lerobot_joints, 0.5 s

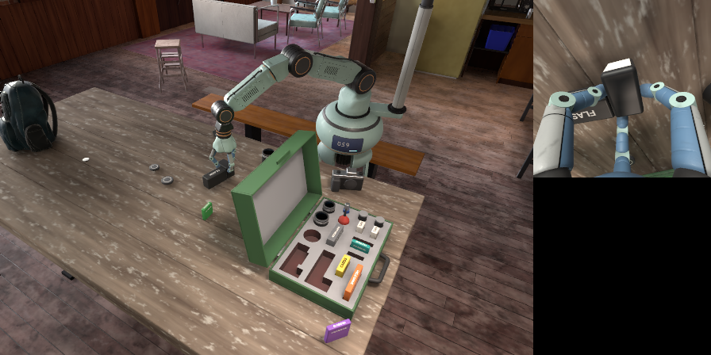R joints 48 58 59 7 57 -156, 417 -496 67, 0 0 -100, -25 97 0, 47, tips 0 -30 146, 29 18 146, -26 16 146. Torso joints 275. Base. Camera 1558 -65 921, -78 -17 -60, -23 97 1
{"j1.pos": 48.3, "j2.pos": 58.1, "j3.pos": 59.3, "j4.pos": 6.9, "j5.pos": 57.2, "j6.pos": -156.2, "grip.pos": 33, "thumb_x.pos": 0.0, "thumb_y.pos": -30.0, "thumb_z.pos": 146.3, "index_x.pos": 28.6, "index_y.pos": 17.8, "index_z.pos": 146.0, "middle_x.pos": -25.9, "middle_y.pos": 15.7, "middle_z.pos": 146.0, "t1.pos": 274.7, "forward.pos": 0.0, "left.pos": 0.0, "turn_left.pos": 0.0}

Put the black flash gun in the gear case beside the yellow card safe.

{"j1.pos": 46.0, "j2.pos": 40.5, "j3.pos": 81.6, "j4.pos": 7.0, "j5.pos": 52.3, "j6.pos": -144.5, "grip.pos": 22, "thumb_x.pos": 0.0, "thumb_y.pos": -10.0, "thumb_z.pos": 138.4, "index_x.pos": 4.3, "index_y.pos": 1.9, "index_z.pos": 134.6, "middle_x.pos": -3.2, "middle_y.pos": 1.9, "middle_z.pos": 134.6, "t1.pos": 274.8, "forward.pos": 0.0, "left.pos": 0.2, "turn_left.pos": 0.0}
